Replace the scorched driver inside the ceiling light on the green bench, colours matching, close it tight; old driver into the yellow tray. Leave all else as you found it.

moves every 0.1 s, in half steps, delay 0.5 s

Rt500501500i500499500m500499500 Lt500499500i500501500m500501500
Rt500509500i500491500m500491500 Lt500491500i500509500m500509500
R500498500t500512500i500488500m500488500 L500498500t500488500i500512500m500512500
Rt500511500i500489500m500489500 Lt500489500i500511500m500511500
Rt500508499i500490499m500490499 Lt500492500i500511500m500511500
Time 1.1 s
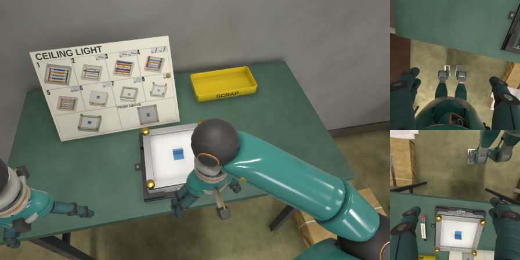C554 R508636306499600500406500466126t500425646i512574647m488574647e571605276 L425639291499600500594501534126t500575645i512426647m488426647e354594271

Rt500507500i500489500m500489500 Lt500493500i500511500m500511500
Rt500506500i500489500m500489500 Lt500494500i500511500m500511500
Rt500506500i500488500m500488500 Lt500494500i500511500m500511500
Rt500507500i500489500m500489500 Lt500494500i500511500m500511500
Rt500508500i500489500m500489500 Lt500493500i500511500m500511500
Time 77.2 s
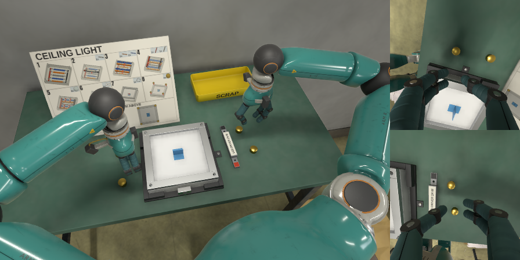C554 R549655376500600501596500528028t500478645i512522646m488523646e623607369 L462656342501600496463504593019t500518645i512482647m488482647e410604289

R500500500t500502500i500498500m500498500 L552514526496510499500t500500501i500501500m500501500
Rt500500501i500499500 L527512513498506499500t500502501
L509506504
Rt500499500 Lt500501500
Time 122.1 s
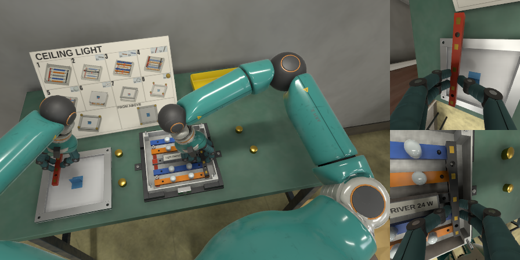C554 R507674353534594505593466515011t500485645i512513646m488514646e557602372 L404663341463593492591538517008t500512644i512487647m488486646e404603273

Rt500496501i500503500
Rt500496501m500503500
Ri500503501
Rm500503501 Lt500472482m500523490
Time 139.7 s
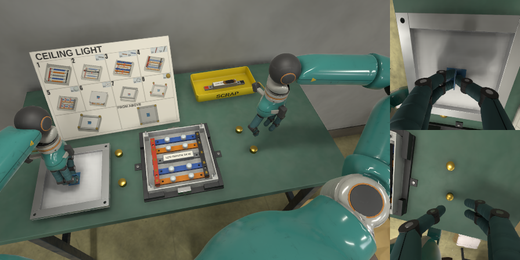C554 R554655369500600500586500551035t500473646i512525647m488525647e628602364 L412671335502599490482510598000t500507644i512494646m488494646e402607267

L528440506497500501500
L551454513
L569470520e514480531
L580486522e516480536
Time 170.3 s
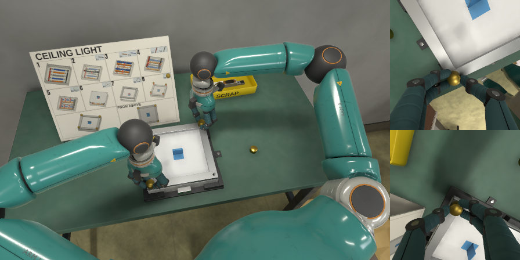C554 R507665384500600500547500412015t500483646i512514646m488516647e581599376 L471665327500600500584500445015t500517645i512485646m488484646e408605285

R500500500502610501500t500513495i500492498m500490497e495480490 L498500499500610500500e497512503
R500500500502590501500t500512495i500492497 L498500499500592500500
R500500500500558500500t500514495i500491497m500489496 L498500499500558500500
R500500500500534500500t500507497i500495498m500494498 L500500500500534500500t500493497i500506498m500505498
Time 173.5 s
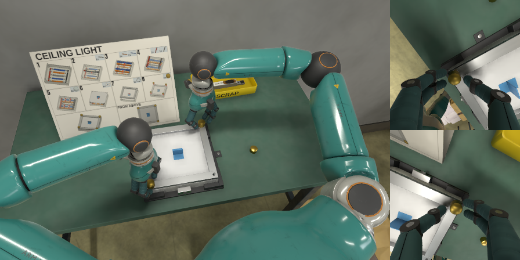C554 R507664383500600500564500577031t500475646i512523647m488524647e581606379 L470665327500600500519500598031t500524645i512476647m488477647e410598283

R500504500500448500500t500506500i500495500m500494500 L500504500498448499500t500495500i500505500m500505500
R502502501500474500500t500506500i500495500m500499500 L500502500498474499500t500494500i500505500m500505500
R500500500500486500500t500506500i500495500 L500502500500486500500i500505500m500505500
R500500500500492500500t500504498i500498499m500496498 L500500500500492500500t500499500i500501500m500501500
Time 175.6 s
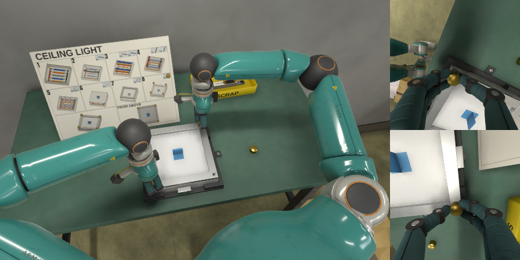C554 R507665383500600500500500600014t500484645i512515646m488516647e581609379 L470666327500600500453500588014t500516645i512485646m488485646e410597283

R503500499500612500500 L499498497502610501500e499510502
R501500498500610500500 L499498497501610503500
R501500498502610501500e500480494 L499498497501612503500
R501500496502598501500 L498498499500598500500
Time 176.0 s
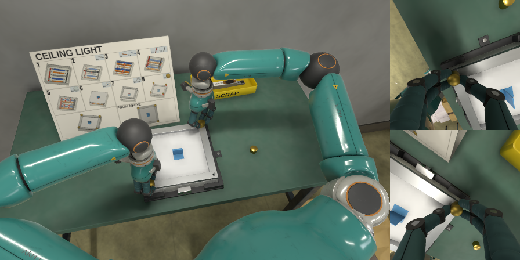C554 R507665383500600500581500558013t500485645i512514646m488516647e581605378 L471666327500600500544500590013t500516645i512485646m488485646e410600284

R501500496500574500500 L498498499500574500500
R500500496500558500500 L498500499500558500500e500504500
R500500496500552500500 L498498499500554500500
R500500496500544500500 L498498499500544500500
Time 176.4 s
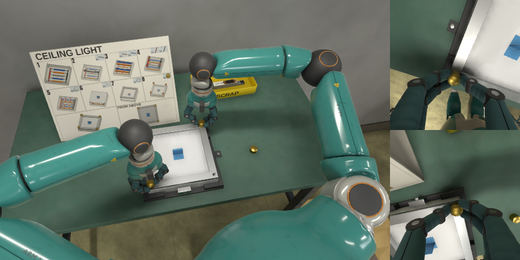C554 R507665384500600500599500489013t500485645i512514646m488516647e581604378 L471666327500600500592500538013t500516645i512485646m488486646e409601285

R500500496500530500500 L498498499502530501500
R500498496500520500500 L500498500502520501500
R500498496500516500500 L500498500500516500500
R498500495500516500500 L498498499500518500500
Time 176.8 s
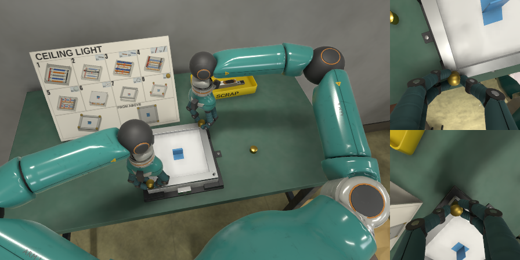C554 R507665384500600500576500435013t500485645i512514646m488516647e581601377 L471666327500600500598500479013t500516645i512485646m488486646e408603285

R498500495500516500500 L498498499500518500500
R498498495499524502500 L498498499500524500500
R499500497499538502500e500488496 L500498500500538500500e500498500
R499500497500546500500 L500498500500548500500
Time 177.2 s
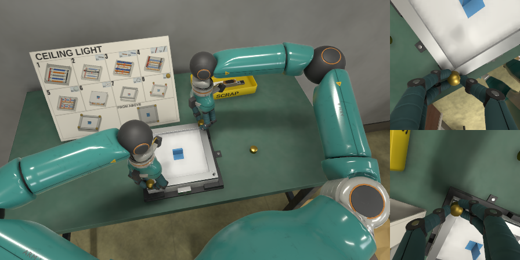C554 R507665384500600500556500417013t500485645i512514646m488516647e581600377 L471666327500600500589500454013t500516645i512485646m488486646e408605285

R498498495502550501500 L498498499500550500500
R497500497502550501500 L498500499500550500500
R497500497500550500500 L500498500500552500500
R497498497500544500500 L500498500500544500500e500498500
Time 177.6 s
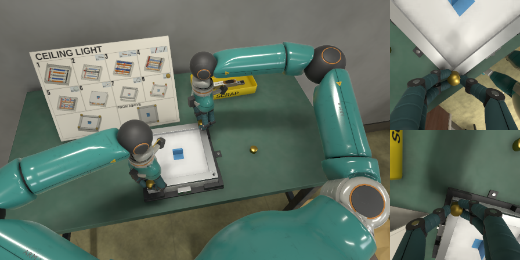C554 R507665384500600500544500410013t500485645i512514646m488516647e581600377 L471666327500600500582500442013t500516645i512485646m488486646e408605285

R497500497500530500500 L500500500500530500500
R497500497500518500500 L500498500500518500500
hold
hold
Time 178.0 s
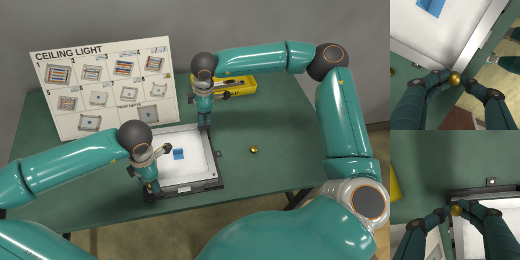C554 R508665384500600500509500400013t500485645i512514646m488516647e581598376 L471666327500600500556500417013t500516645i512485646m488486646e408606285

R500500500
hold
hold
hold
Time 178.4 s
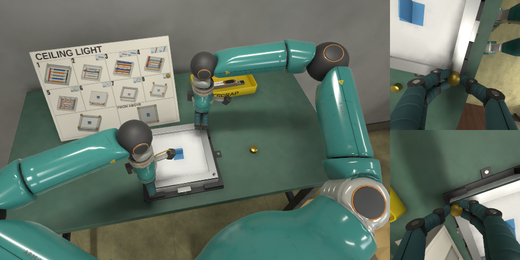C554 R508665384500600500485500401013t500485645i512513646m488516647e581597376 L470666327500600500534500406013t500516645i512485646m488486646e408606285

Rt500524487i500484493m500479491 Lt500476488i500519491m500517493
Rt500511496i500493498m500491497 Lt500490496i500508497m500507498
Rt500499500i500501500m500501500 Lt500501500i500499500m500499500
Rt500498500i500502500m500502500 L500500500500502500500t500502500i500498500m500498500
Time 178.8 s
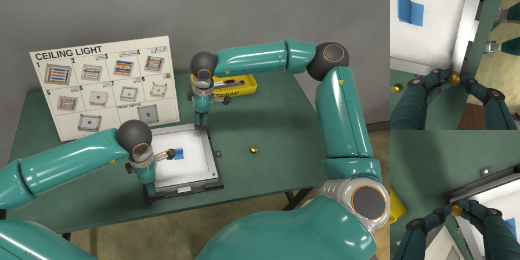C554 R508665384500600500485500401013t500485645i512514646m488516647e581597376 L470666326500600500534500406014t500516645i512485646m488486646e408606285

Rt500497500i500503500m500503500 Lt500503500i500497500m500498500
Rt500497500i500503500m500504500 Lt500503500i500497500m500497500
Rt500495500i500505500m500504500 Lt500503500i500497500m500497500
Rt500496500i500506500m500504500 Lm500497500
Rm500502500 Li500498500
Ri500502501 Lt500501500m500498500
R500498500t500497500i500503501m500502500 L500498500t500502500i500497500m500497500
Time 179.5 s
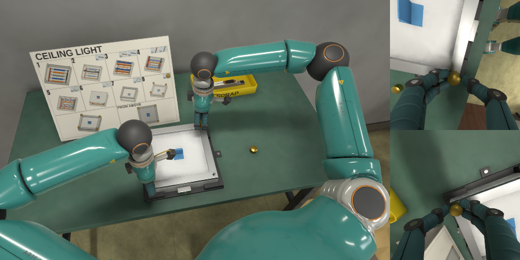C554 R508665384500600500484500401019t500481645i512516646m488519647e581597376 L470666327500600500533500406020t500519645i512482646m488483646e408606285

R498482499t500496500i500503500m500503500 L500484500t500504500i500496500m500495500
R499462497500498500500t500497500i500503500 L500466500500498500500t500504500i500496500
R517458489500470500500 L486460514500474500500
R542468480499436502500 L472464534500444500500
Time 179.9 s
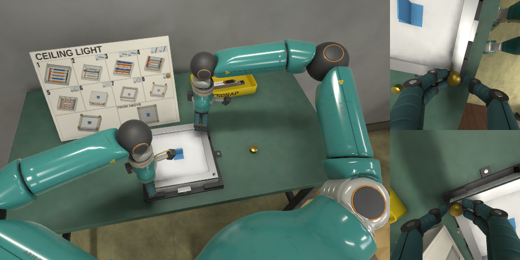C554 R508665384500600500484500401028t500477645i512522646m488523647e581597376 L470666327500600500533500406025t500522645i512479646m488480646e408606285

R559482475499414502500 L459478551500422500500e503488497
R565494475498404499500 L455492556500412500500e504492501
R566500474499402497500 L452498559500406500500e502498505
R566500472499400497500 L452500559500406500500e505500510
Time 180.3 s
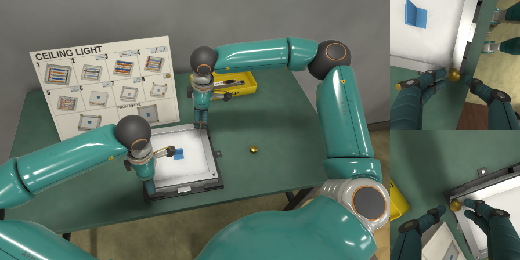C554 R509659383500600500493500400035t500474646i512525647m488525647e582595375 L469660328500600500540500408033t500526645i512475647m488475646e408604285

R564500471498400499500 L453502557500406500500e508498514
R564500473498400499500 L455500558502406501500
R564502473498402499500e562506483 L455502558502408501500
R564506473498402499500 L453508557500408500500
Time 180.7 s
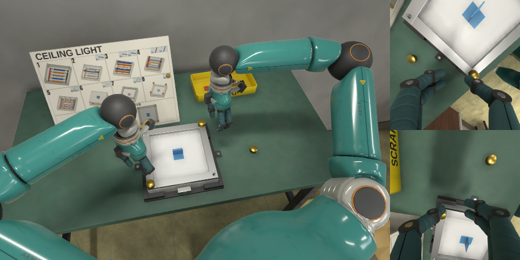C554 R520657378499600500550500414035t500474646i512525647m488526647e593596375 L461657338500600500582500443034t500526645i512475647m488475646e409603284

R561522474498406499500 L459528553500416500500
R556544476498414499500 L463550546500426500500
R536552484498442499500 L476556529502454501500
R518550492498472499500 L489550513501480503500
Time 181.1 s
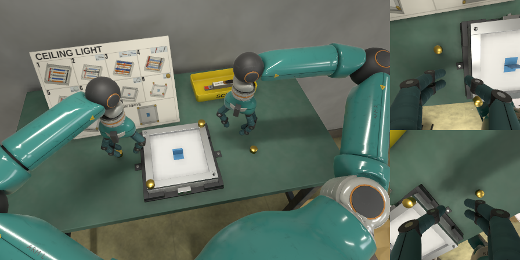C554 R537657371499600500598501480035t500474646i512525647m488526647e611599372 L450657352500600500598500520034t500526645i512475647m488475646e410603289

R505532498 L497530501
R500512500500498500500 L500512500500500500500
hold
hold
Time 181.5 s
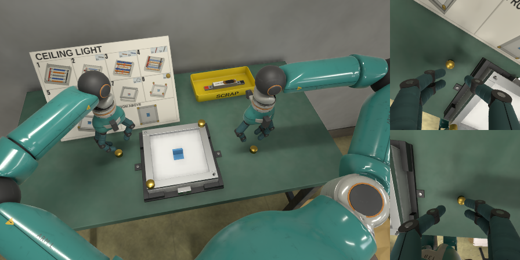C554 R547663366499600500593501536035t500474646i512525647m488526647e621602369 L443664362500600500577500564034t500526645i512475647m488475646e412605293

R509512499t500501500i500499500m500498500 L494510493t500499500i500501500m500501500
R515524499t500504499i500497499m500497499 L487522489t500497500i500502500m500502500
R513528499t500501500i500499500m500499500 L489528489t500499500i500501500m500499500e492506488
R504524500 L496526494t500496499i500503499m500503499e496504494
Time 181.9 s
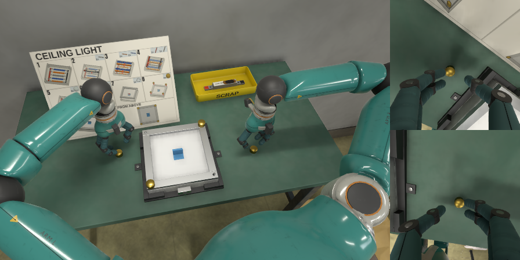C554 R548669366499600500590501543035t500474646i512525647m488526647e623605369 L442670362500600500574500568034t500526645i512475647m488475646e412608294

R502524501e495502502 L498524499t500501500i500501500m500500501e501504498
R502522501 L498522499e498506499
R500512500 L500514500i500499501m500499501
Li500499500
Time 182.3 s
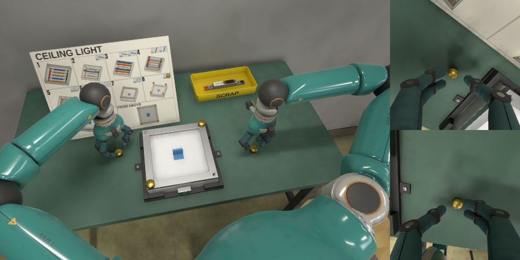C554 R551673365500600500590500543031t500476645i512524646m488524646e625607368 L440674361500600500574500568031t500525645i512476646m488476646e410609292

hold
R500500500t500504500i500496500m500496500 Lt500496500i500505500m500505499
Rt500505500i500495500m500495500 Lm500506499
Rt500505500i500495500m500495500 Lt500496500
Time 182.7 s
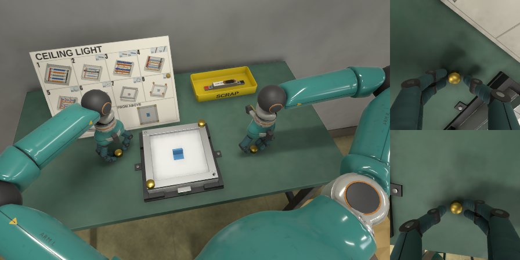C554 R551677366500600500591500543032t500475645i512524647m488524647e625607368 L440678360500600500574500568031t500525645i512477646m488476647e410610292

Rt500505500i500495500m500495500 Lt500496500i500505500m500505500
Rt500505500i500495500m500495500 Lt500496500i500505500m500504500
Rt500505500i500495500m500495500 Lt500496500i500505500m500504500
Rt500501500i500495500m500495500 Lt500501500i500501500m500505500
Rt500506497i500496498m500496498 Lt500501500
